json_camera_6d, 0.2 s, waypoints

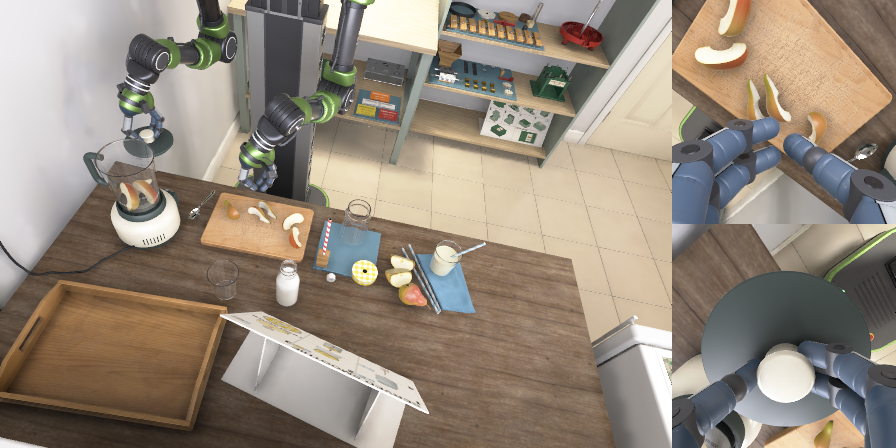R -544 -256 1180, -12 62 78, 63 -56 54, 23, tips 0 -21 144, 12 18 146, -12 20 145. L -215 -106 1121, -15 59 80, -87 30 -38, 2, tips 0 8 145, 12 -12 147, -12 -9 146. Base. Camera 1010, 12 -62 -78
{"right": {"position": [-0.544, -0.256, 1.180], "rotation": [-0.769, -0.555, 0.317, 0.627, -0.560, 0.542], "gripper": 0.023, "thumb": [0.000, -0.021, 0.144], "index": [0.012, 0.018, 0.146], "middle": [-0.012, 0.020, 0.145]}, "left": {"position": [-0.215, -0.106, 1.121], "rotation": [0.466, 0.752, -0.466, -0.872, 0.302, -0.385], "gripper": 0.002, "thumb": [0.000, 0.008, 0.145], "index": [0.012, -0.012, 0.147], "middle": [-0.012, -0.009, 0.146]}, "base": [0.000, 0.000, 0.000]}

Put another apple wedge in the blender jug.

{"right": {"position": [-0.544, -0.256, 1.180], "rotation": [-0.769, -0.555, 0.317, 0.627, -0.559, 0.542], "gripper": 0.008, "thumb": [0.000, 0.010, 0.129], "index": [0.012, -0.007, 0.134], "middle": [-0.012, -0.009, 0.131]}, "left": {"position": [-0.200, -0.097, 1.134], "rotation": [0.504, 0.735, -0.454, -0.852, 0.337, -0.401], "gripper": 0.039, "thumb": [0.000, 0.031, 0.145], "index": [0.012, -0.030, 0.147], "middle": [-0.012, -0.030, 0.146]}, "base": [0.000, 0.000, 0.000]}
